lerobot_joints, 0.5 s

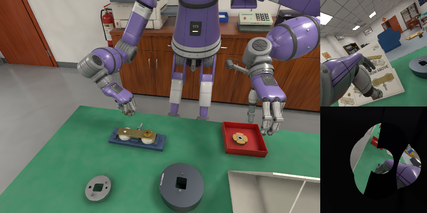R joints 35 26 2 95 62 -97 -70, 434 -233 66, 1 -1 -100, 20 98 0, 20, tips 15 29 124, 23 64 125, 7 64 125, -10 40 60. L joints 91 59 -98 123 1 -72 103, 530 217 172, 42 2 -91, -88 -22 -41, 66, tips 15 -6 124, 24 -87 126, 6 -87 125, -10 -40 66. Torso joints 467. Base. Camera 912 40 534, -74 -20 -65, -22 97 -5
{"right_j1.pos": 34.7, "right_j2.pos": 25.7, "right_j3.pos": 1.6, "right_j4.pos": 94.8, "right_j5.pos": 62.0, "right_j6.pos": -96.9, "right_j7.pos": -69.8, "right_grip.pos": 21, "right_thumb_x.pos": 15.5, "right_thumb_y.pos": 28.7, "right_thumb_z.pos": 124.0, "right_index_x.pos": 23.3, "right_index_y.pos": 63.9, "right_index_z.pos": 125.3, "right_middle_x.pos": 6.7, "right_middle_y.pos": 64.1, "right_middle_z.pos": 125.4, "right_ring_x.pos": -9.8, "right_ring_y.pos": 40.2, "right_ring_z.pos": 60.3, "left_j1.pos": 90.5, "left_j2.pos": 59.5, "left_j3.pos": -98.1, "left_j4.pos": 122.6, "left_j5.pos": 1.3, "left_j6.pos": -71.6, "left_j7.pos": 103.0, "left_grip.pos": 69, "left_thumb_x.pos": 14.7, "left_thumb_y.pos": -5.9, "left_thumb_z.pos": 124.2, "left_index_x.pos": 23.9, "left_index_y.pos": -87.5, "left_index_z.pos": 125.6, "left_middle_x.pos": 5.9, "left_middle_y.pos": -87.0, "left_middle_z.pos": 125.2, "left_ring_x.pos": -9.9, "left_ring_y.pos": -40.1, "left_ring_z.pos": 65.5, "t1.pos": 466.8, "forward.pos": 0.0, "left.pos": 0.0, "turn_left.pos": 0.0}

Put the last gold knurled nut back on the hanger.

{"right_j1.pos": 51.5, "right_j2.pos": 24.4, "right_j3.pos": -6.7, "right_j4.pos": 80.8, "right_j5.pos": 61.7, "right_j6.pos": -96.7, "right_j7.pos": -68.1, "right_grip.pos": 5, "right_thumb_x.pos": 16.1, "right_thumb_y.pos": 39.1, "right_thumb_z.pos": 121.2, "right_index_x.pos": 23.0, "right_index_y.pos": 59.8, "right_index_z.pos": 124.3, "right_middle_x.pos": 5.7, "right_middle_y.pos": 57.1, "right_middle_z.pos": 122.4, "right_ring_x.pos": -9.9, "right_ring_y.pos": 42.0, "right_ring_z.pos": 55.7, "left_j1.pos": 90.5, "left_j2.pos": 59.5, "left_j3.pos": -98.1, "left_j4.pos": 122.6, "left_j5.pos": 1.2, "left_j6.pos": -71.6, "left_j7.pos": 103.0, "left_grip.pos": 69, "left_thumb_x.pos": 14.8, "left_thumb_y.pos": -6.0, "left_thumb_z.pos": 124.3, "left_index_x.pos": 23.9, "left_index_y.pos": -87.3, "left_index_z.pos": 125.6, "left_middle_x.pos": 5.9, "left_middle_y.pos": -86.4, "left_middle_z.pos": 125.2, "left_ring_x.pos": -9.9, "left_ring_y.pos": -40.3, "left_ring_z.pos": 65.3, "t1.pos": 467.0, "forward.pos": 0.0, "left.pos": 0.0, "turn_left.pos": 0.0}
